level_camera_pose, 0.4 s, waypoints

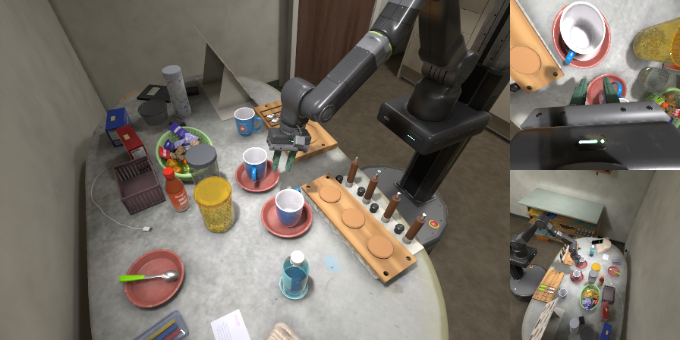R 49 605 578, -19 97 -15, -97 -22 -15, 30. Base. Camera 748, -4 73 68, 100 5 0
R512651394481597485403478485030 B500500500

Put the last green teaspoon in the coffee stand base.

R508649380473596489425472440030
